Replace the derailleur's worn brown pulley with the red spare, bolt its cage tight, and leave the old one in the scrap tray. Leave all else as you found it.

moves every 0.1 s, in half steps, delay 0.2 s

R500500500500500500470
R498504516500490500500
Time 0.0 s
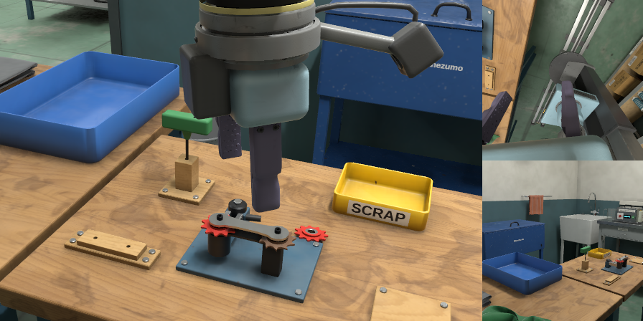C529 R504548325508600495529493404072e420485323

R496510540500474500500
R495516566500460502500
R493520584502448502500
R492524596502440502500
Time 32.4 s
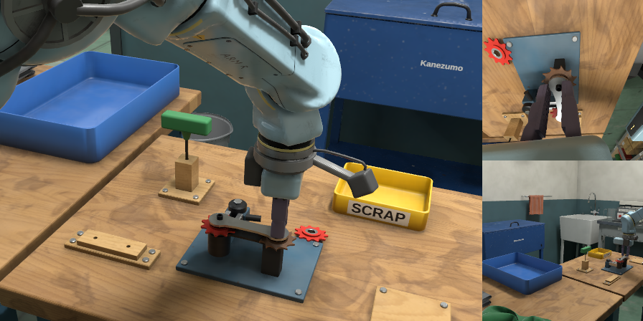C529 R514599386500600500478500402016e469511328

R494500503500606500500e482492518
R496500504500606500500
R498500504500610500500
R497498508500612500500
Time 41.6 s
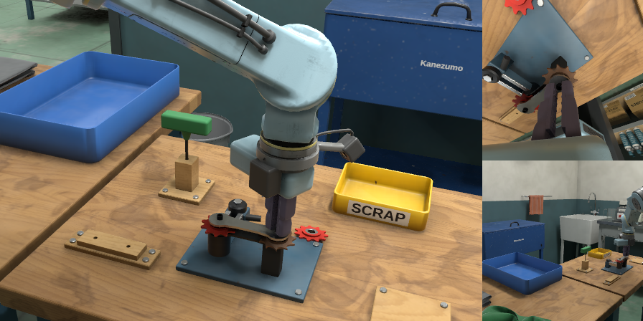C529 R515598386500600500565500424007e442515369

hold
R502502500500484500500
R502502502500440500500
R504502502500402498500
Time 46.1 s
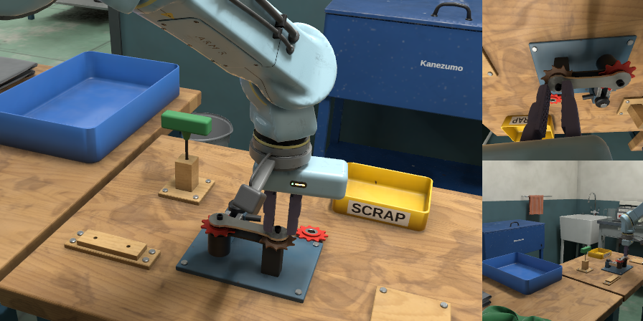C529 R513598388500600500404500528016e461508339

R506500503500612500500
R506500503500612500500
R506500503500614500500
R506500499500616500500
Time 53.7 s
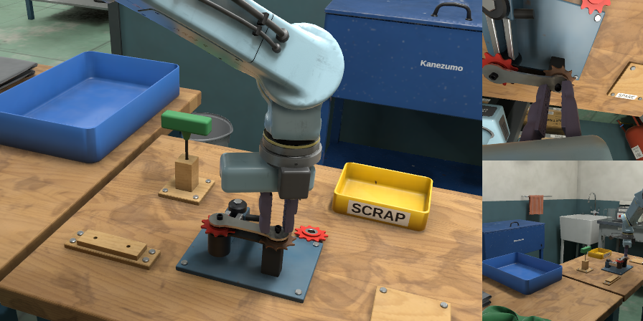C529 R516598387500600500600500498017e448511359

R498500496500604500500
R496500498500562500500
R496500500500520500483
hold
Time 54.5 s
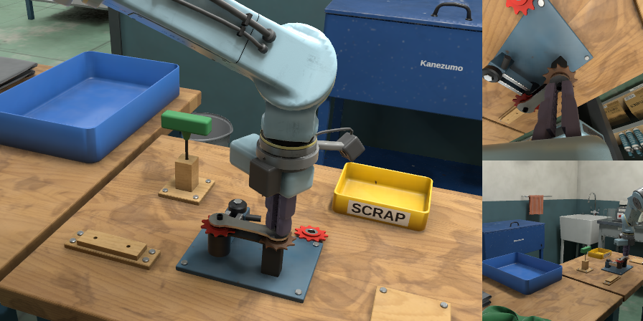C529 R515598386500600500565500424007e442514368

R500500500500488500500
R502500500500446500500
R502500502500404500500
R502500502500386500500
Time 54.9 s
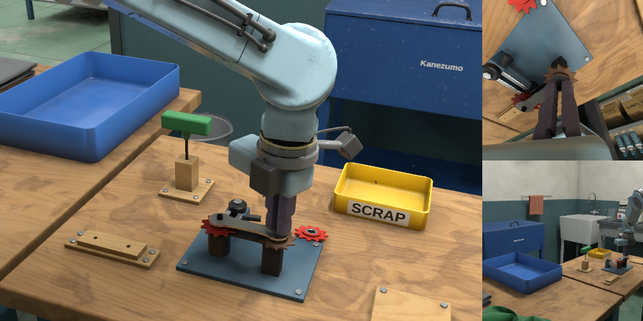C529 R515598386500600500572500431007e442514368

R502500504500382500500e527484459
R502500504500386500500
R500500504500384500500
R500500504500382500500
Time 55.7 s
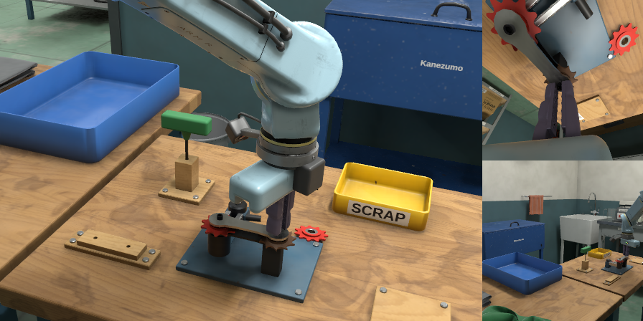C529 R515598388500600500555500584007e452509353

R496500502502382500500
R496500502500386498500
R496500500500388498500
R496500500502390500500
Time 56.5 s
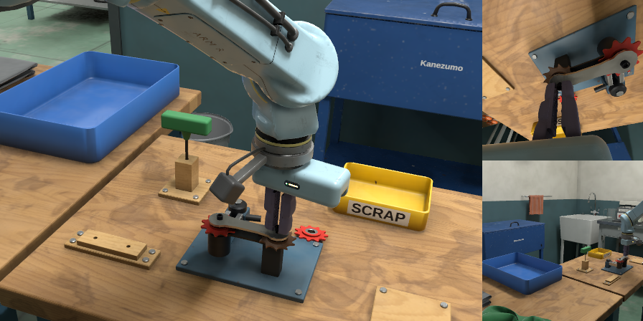C529 R513598387500600500408500539007e459508341

R500500498502388500500
R500500498500388500500
R500500498500392500500
R502500498500394502500
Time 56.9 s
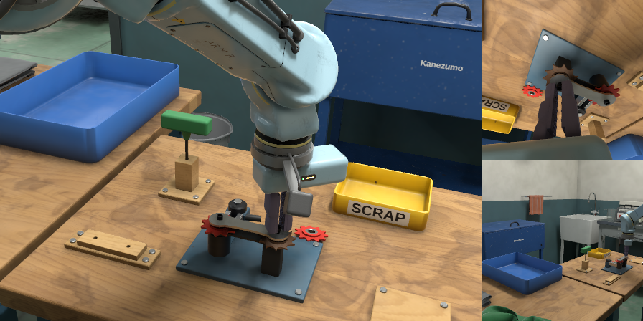C529 R513598387500600500410500457007e464509334

R502500498500396502500
R502500498502410500500
R502496500502452500500
R502494500
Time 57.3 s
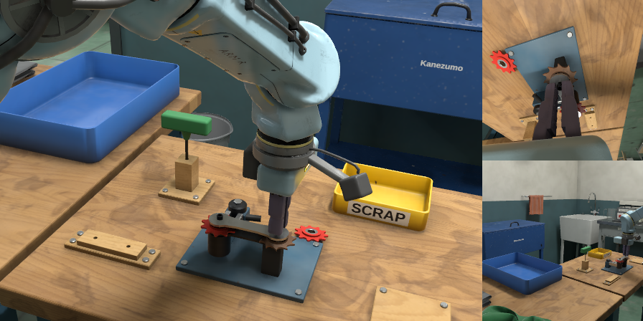C529 R514598386500600500468500405007e469511329

hold
hold
hold
R500496500
R496490502500504500500
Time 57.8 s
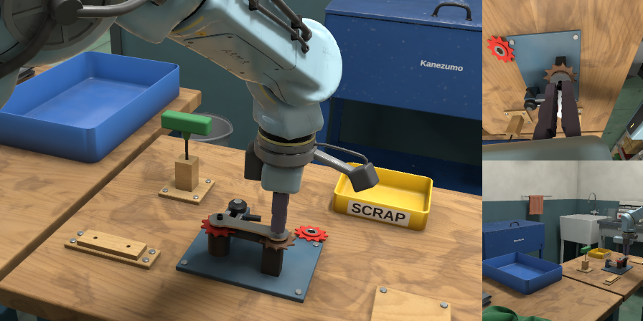C529 R514597386500600500481500402007e469511328

R477476504500524500500
R457468507500548500500
R441474510500566500500
R432490513498578500500
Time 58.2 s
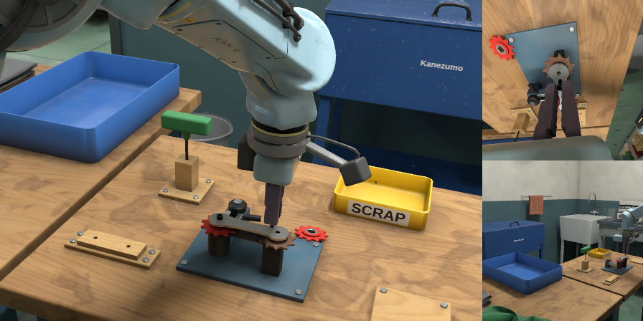C529 R511593387500600500469500405007e467509328

R430498514498582500500
R430504514500584500500
R432516513500582500500
R432530515500582502500
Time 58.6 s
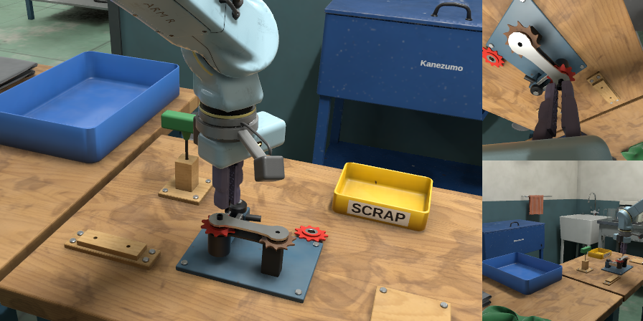C529 R496591390500600500421500439007e456501331

R432536515500582500500e471492525
R434536513500580500500e469494527
R432536515500582500500e466496533
R434536515498580500500
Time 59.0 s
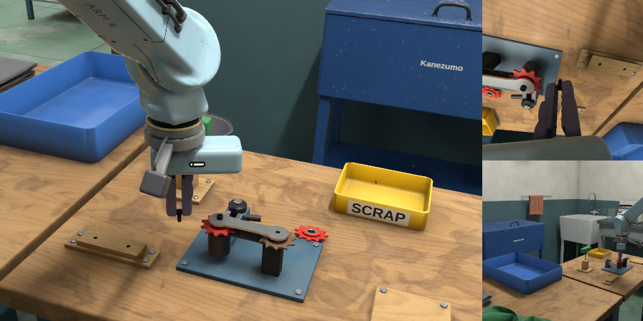C529 R481598393500600500400500498007e447498337

R444530512500568500500
R457524507500552500500
R477512504500530500500
hold
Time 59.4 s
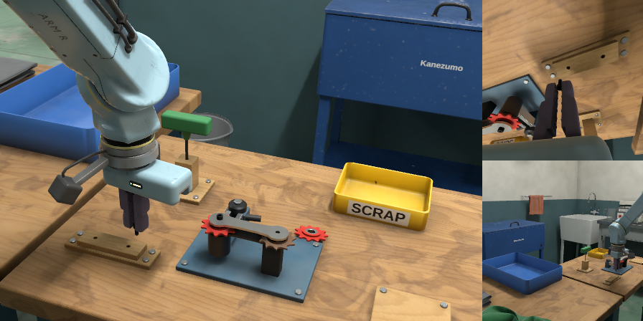C529 R467605396500600500413500550007e440497344

R500500500
hold
hold
R500506500
R500510500
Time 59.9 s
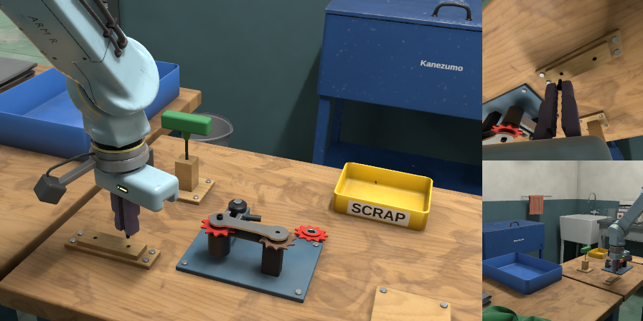C529 R466606396500600500418500557007e438497345

R500512502
R500512502
R500512502
R500508500
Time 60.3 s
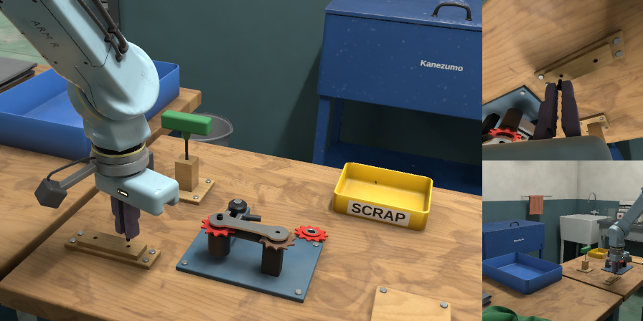C529 R465608396500600500418500557007e439498346

R500506500
R500506500
R500506500
R498506500
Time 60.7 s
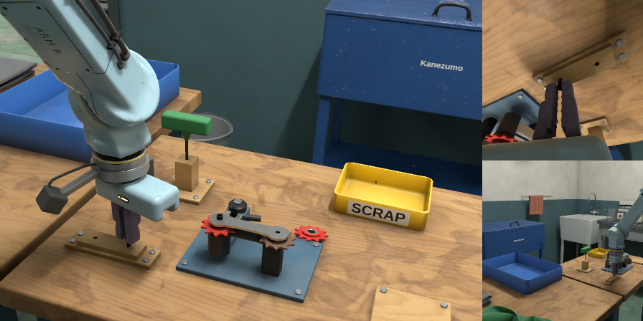C529 R465610396500600500418500557007e439499347

R498508500
R500510500
hold
hold
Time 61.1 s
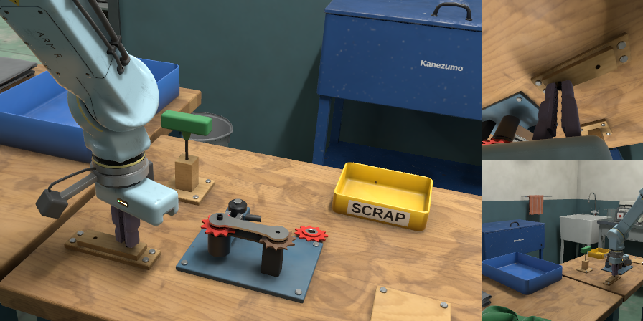C529 R465611396500600500418500557007e440499348

R500504500500500502510
hold
hold
hold
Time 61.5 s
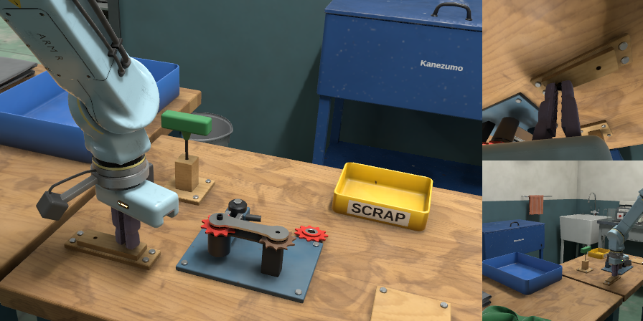C529 R465612396500600500418500557009e440500348

hold
R498500502
R498496502
R504478502500506500500
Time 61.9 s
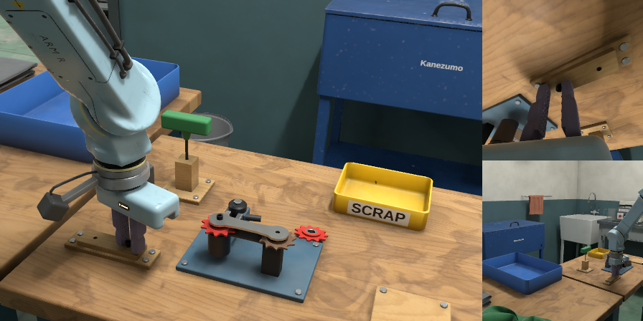C529 R465612396500600500418500557017e441500348

R514458500500514500500
R541454494500534500500
R569460493500556500511
R583464491498566500500
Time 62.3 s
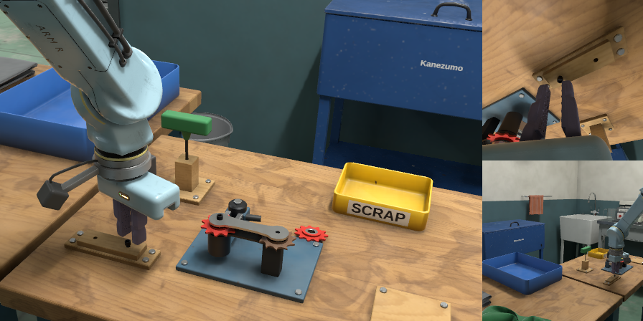C529 R466608396500600500421500561017e439498346

R581464491498568500500
R581464493500568500500
R581468493500568500500
R587480491500570500500
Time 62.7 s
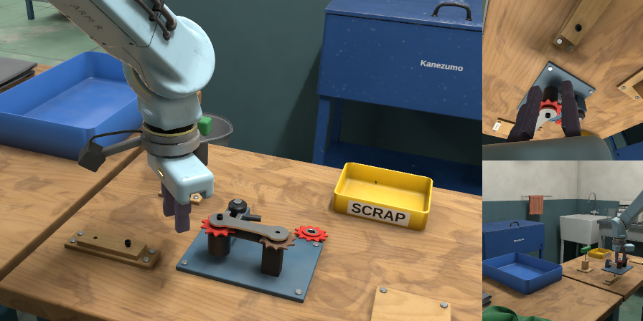C529 R483599395500600500458500591028e441499345

R587494491500570500500
R575500492500562498500
R555502494500546498500
R530502497500526500500
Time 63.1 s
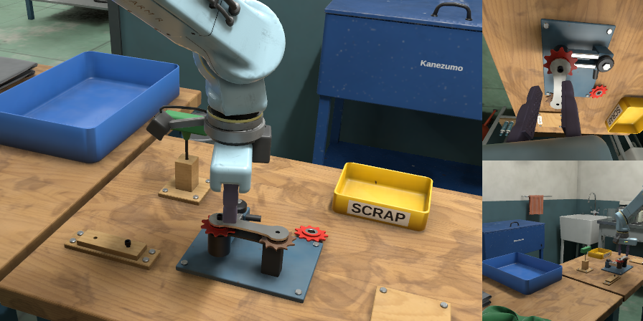C529 R502594393499600500510500599028e447503349

R512502499500508500500
hold
hold
R498506500
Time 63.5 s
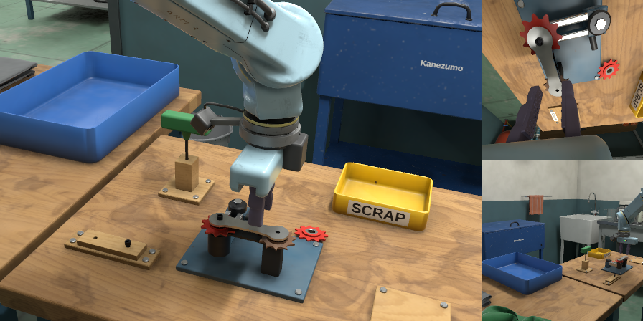C529 R510594392500600500532500595028e450506351

R496514500
R498520498
R498520498
R498518498
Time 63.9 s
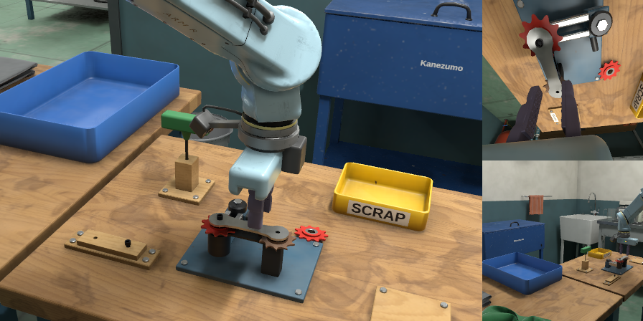C529 R509596392500600500532500595028e450507351

R500516500
R498510496
R499504494
R498500496
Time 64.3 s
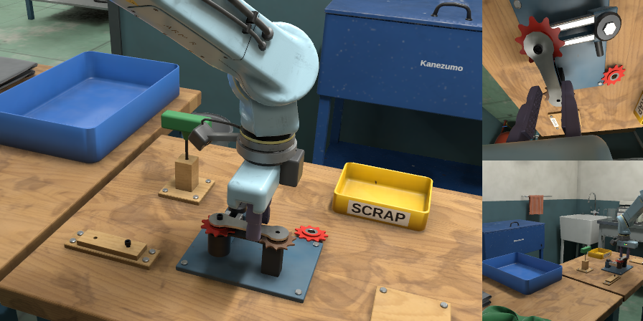C529 R509600392500600500532500595028e451508352

hold
hold
R500500500500500500472
hold
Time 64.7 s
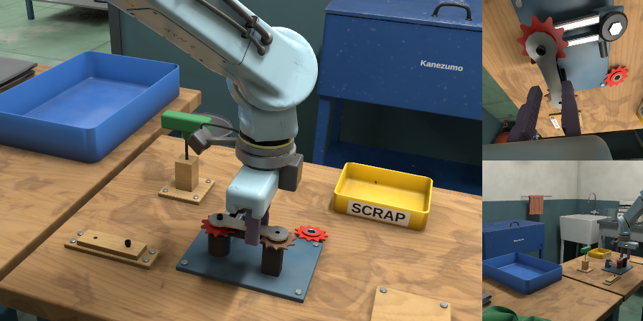C529 R509601391500600500532500595028e451507351

hold
hold
hold
hold
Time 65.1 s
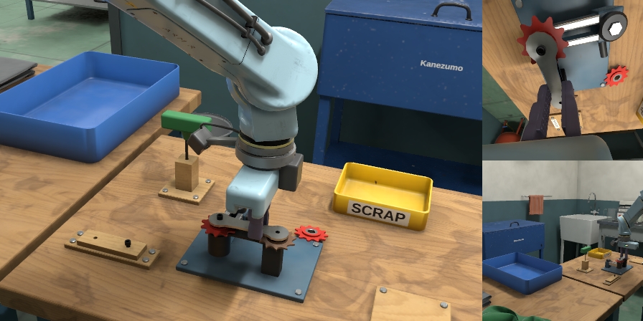C529 R509601391500600500532500595015e451507352

hold
R500498500498500496500
R500496500497500492500
R500494500497500492500
R502496500497500492500
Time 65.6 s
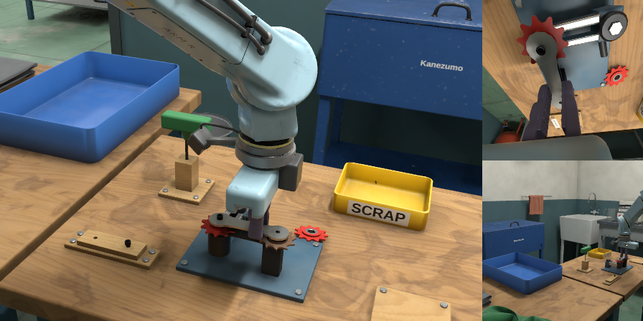C529 R509600391501600500532500595015e450507352

hold
R500498500
hold
hold
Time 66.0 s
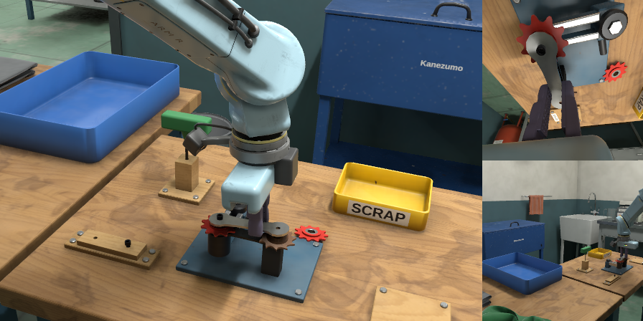C529 R509600391507600497532500595015e448506353

R498500496500510500500
R497500490500522500500
R496500483500536500500
R494500481500546500500e492494499
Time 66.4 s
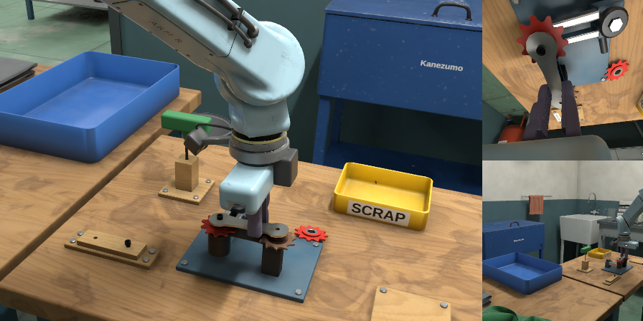C529 R509600390507600497537500593015e448506353

R490500479500550500500
R488500479500552500500
R486500480502552502500
R484502482506550505500
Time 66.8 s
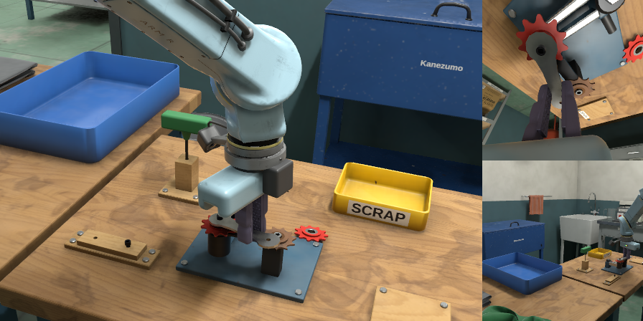C529 R507600386506600496567499575015e445505353

R487504489509538507500
R491506493513526509500
R494506495513514509500
R496504498510506505500
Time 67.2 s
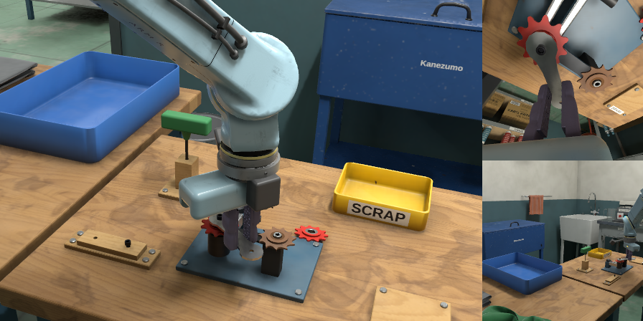C529 R504600383501600500587500549015e443504352

R500502500506502503500
R500500500
hold
hold
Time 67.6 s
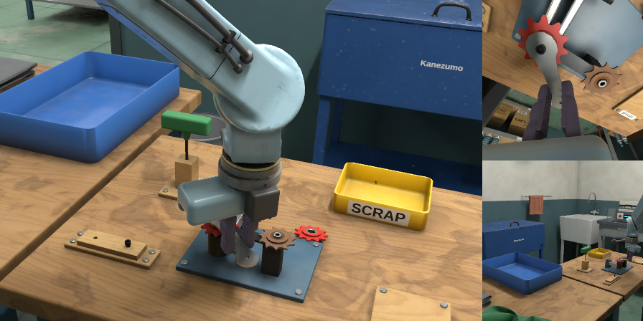C529 R503601382497600506590500544015e445503350

R500498500500500500515
hold
R500500500
hold
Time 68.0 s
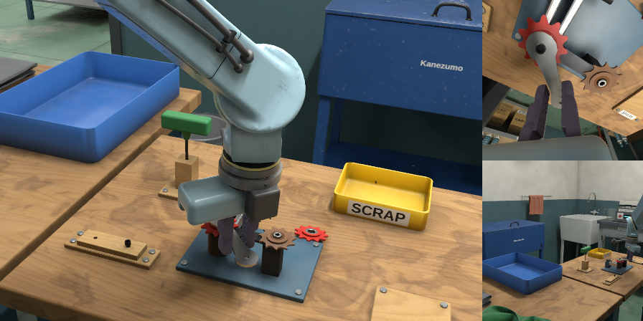C529 R503601382497600506590500544023e445503350

R502502500
R504500502
R504494502504510500500
R502484502510528503500
R506476501517548506500
